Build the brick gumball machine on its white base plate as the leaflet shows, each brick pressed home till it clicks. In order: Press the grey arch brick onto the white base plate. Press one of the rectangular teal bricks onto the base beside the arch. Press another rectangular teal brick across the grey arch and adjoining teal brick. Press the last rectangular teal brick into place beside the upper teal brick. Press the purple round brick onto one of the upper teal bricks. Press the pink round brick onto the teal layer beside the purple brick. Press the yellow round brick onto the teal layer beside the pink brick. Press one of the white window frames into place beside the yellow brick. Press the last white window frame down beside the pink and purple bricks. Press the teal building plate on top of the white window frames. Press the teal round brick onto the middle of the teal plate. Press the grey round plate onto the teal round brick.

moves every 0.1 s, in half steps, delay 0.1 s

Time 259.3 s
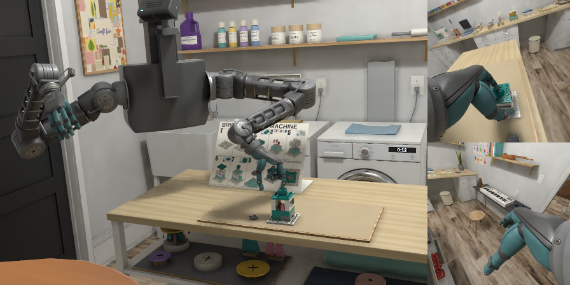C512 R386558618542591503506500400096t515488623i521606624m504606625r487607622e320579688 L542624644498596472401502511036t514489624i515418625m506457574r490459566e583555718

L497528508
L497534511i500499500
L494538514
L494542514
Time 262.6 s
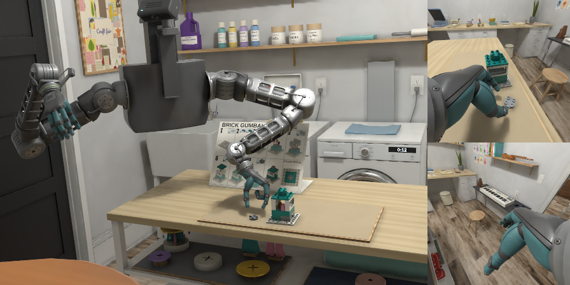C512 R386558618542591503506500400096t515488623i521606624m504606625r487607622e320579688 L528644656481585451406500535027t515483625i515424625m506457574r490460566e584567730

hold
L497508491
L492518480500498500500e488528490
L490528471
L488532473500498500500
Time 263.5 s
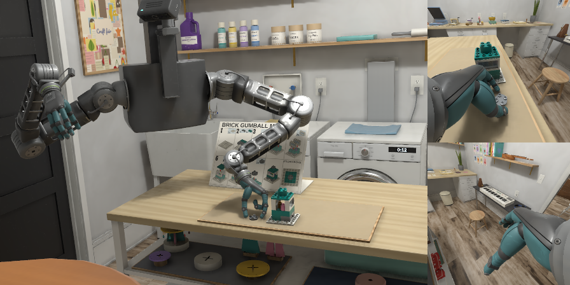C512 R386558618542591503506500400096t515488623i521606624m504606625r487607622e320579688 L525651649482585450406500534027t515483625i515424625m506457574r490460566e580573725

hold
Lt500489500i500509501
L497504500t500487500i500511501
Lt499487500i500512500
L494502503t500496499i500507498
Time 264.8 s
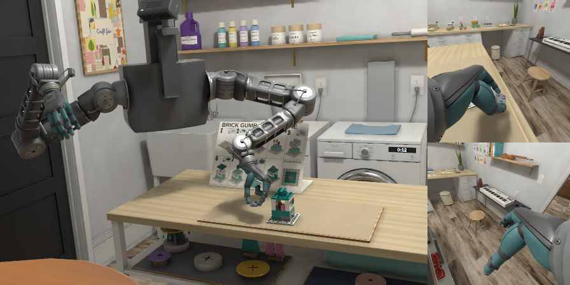C512 R386558618542591503506500400096t515488623i521606624m504606625r487607622e320579688 L526634640472585455415500553015t515474624i515431626m506456569r490459561e585562729

L527416456500534500500
L545434475500536500500t501493499
L566466507500538500500
L577496530500540500500t501494499i501505499
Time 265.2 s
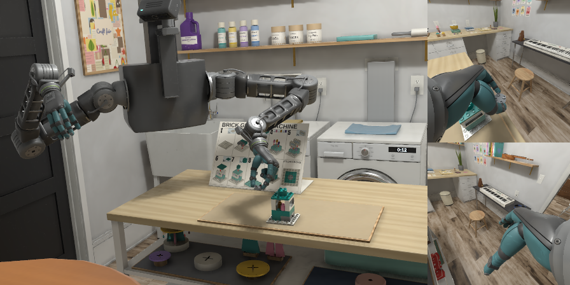C512 R386558618542591503506500400096t515488623i521606624m504606625r487607622e320579688 L531617632463585463429500571015t515474625i515431626m506456568r490459560e588552736

L575518542499540501500i501506499
L565524541499536501500t500494499i501505499
L554524535499530501500i501506499
L544524527499524499500
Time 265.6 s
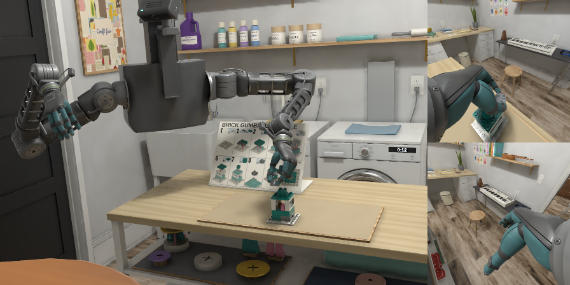C512 R386558618542591503506500400096t515488623i521606624m504606625r487607622e320579688 L546618639454585474450499587015t515474625i515431626m506456568r490459560e589549753

L526518517499518499500
L511512506500514500500
L500506500i500505499
hold
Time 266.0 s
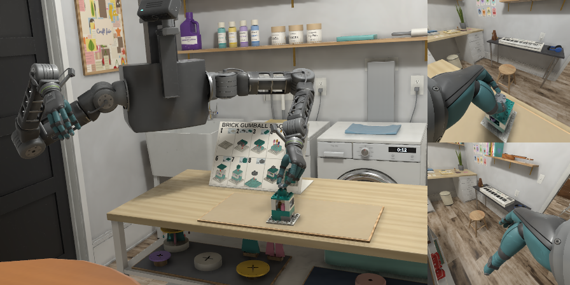C512 R386558618542591503506500400096t515488623i521606624m504606625r487607622e320579688 L552621643451585480462500593015t515474625i515431626m506456568r490459560e589548758

hold
hold
L500502500501502499500
L500502500501504499500
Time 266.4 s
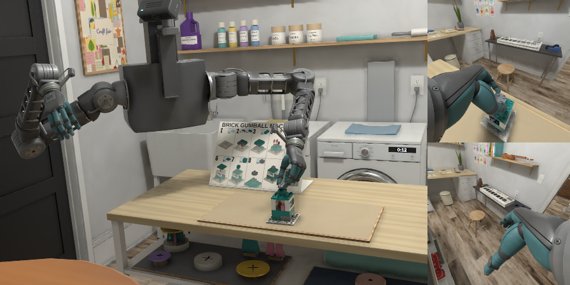C512 R386558618542591503506500400096t515488623i521606624m504606625r487607622e320579688 L552622643450585481463500593015t515474625i515431626m506456568r490459560e589548757

L500502500503504500500
L499502501503504500500
L499504501
L499506501
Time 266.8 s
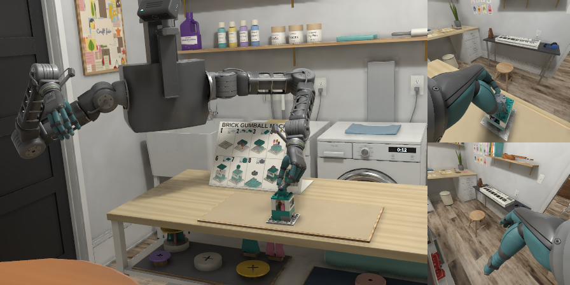C512 R386558618542591503506500400096t515488623i521606624m504606625r487607622e320579688 L551622643450585484466498594015t515474625i515431626m506456568r490459560e589548756

L500506500
L500504500
L501502501
hold
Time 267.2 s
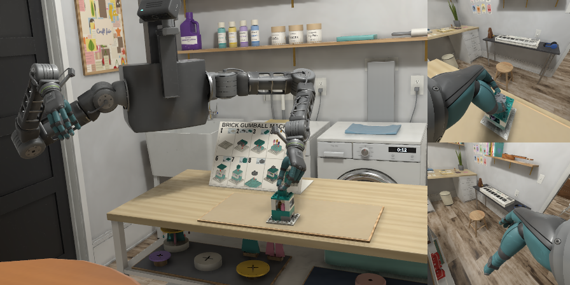C512 R386558618542591503506500400096t515488623i521606624m504606625r487607622e320579688 L551623643450585484466498594015t515474625i515431626m506456568r490459560e589549756

L500502503
L499502501
L497502500
Le502494493
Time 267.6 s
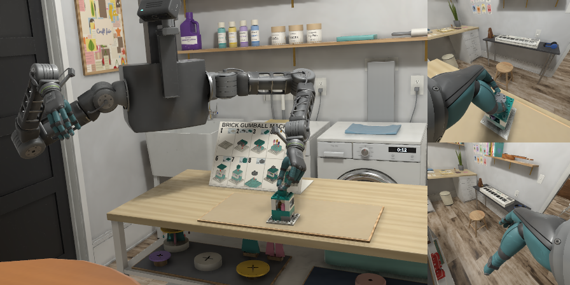C512 R386558618542591503506500400096t515488623i521606624m504606625r487607622e320579688 L551623643450585484466498594015t515473625i515430626m506456568r490459560e589549756

L499502499
L500502497i501506499
L501502499
L503502500t500494498
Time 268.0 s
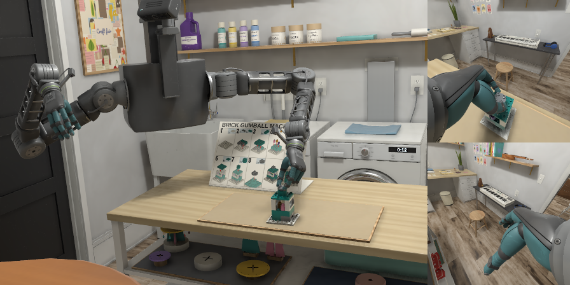C512 R386558618542591503506500400096t515488623i521606624m504606625r487607622e320579688 L551624643450585484466498594015t515473625i515431626m506456568r490459560e589548755

L504502502t500493498i501507499m500500499r500500499
Lt499494498i500506499
L501502501
L499502501t500493499i501507499
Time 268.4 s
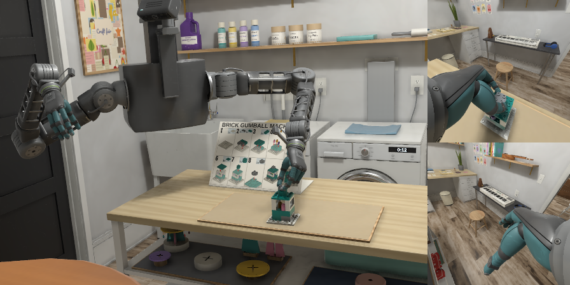C512 R386558618542591503506500400096t515488623i521606624m504606625r487607622e320579688 L552624643450585484466498594015t516473624i515431626m506456567r490459560e589548756

Lt500492498i501508498m500499499r500499499
Lt500491498i501509498m500499498r500499498
Lt500490498i501510498m500499497
L499502501t500489498i501511498r500499498
Lm500500498
Lt500495499i501506499m500500499
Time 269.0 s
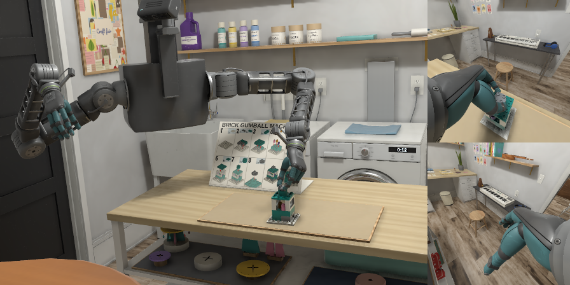C512 R386558618542591503506500400096t515488623i521606624m504606625r487607622e320579688 L552624643450585484466498594015t515472624i515431626m506455564r490457557e589548756

Lt500501500i500501500m500500501r500501501
Lt500503500i500498500
Lt500504500i500496500
Lt500511500i500490500m500501503r500501502
Lt500513500i500488499m500501505r500501505
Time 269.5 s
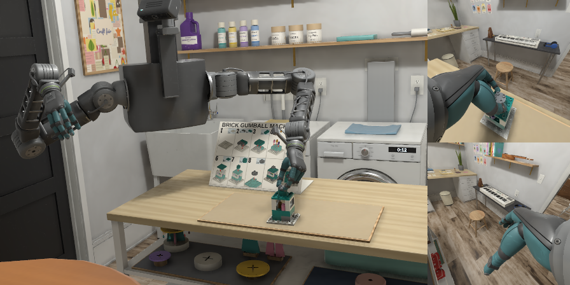C512 R386558618542591503506500400096t515488623i521606624m504606625r487607622e320579688 L551624643450585484466498594020t515476624i515427626m506455565r490458558e589548756

Li500493499m500500506r500501506
Lm500500506r500501505
Lr500501503
Lm500500503r500500502
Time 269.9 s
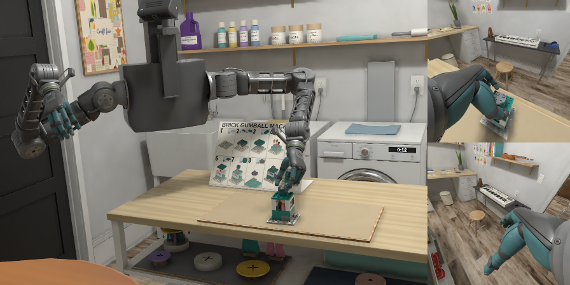C512 R386558618542591503506500400096t515488623i521606624m504606625r487607622e320579688 L551624643450585484466498594036t515488624i515418625m506456572r490460564e589548756

L500496500502502496500
L499488499503502492500m500500501
L496480504503500483500
L490478515505500476500
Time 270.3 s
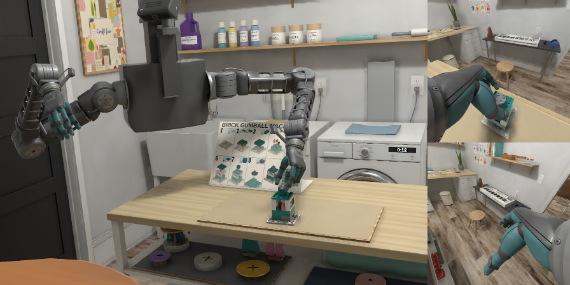C512 R386558618542591503506500400096t515488623i521606624m504606625r487607622e320579688 L551623643453587485467498594036t515488624i515418625m506456574r490460566e589548756

L488484528507500472500
L486494532505500473500
L488502531504500477500
L489512524502500485500
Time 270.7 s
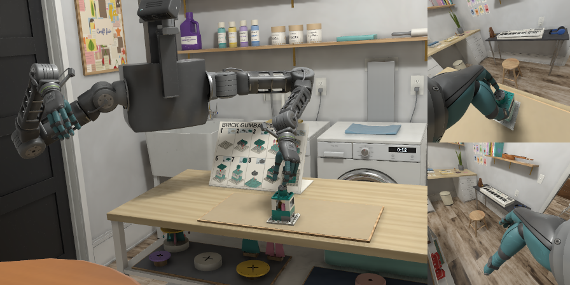C512 R386558618542591503506500400096t515488623i521606624m504606625r487607622e320579688 L550620649470595488467501594036t515488624i515418625m506456574r490460566e589547758

L494518514
L497524508
L498526507501500499500
L498530510i500500501
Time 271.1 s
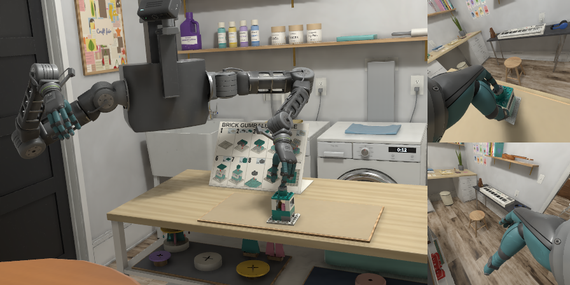C512 R386558618542591503506500400096t515488623i521606624m504606625r487607622e320579688 L549623651475596488467503594036t515488624i515418625m506456574r490460566e589548759

L500530511
L498532513i499500501
L498528510
L497518506
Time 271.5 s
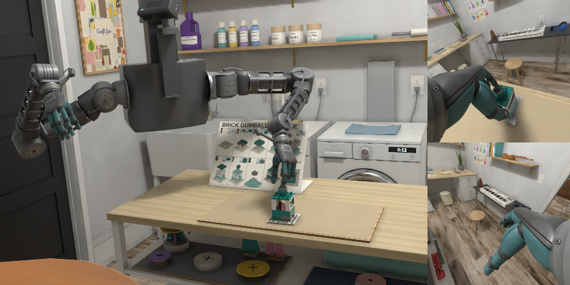C512 R386558618542591503506500400096t515488623i521606624m504606625r487607622e320579688 L549623651476596485467506594036t515488624i516418625m506456574r490460566e589548760

L497506503i498500501
L497494500i497500501
L499488499
L500490497
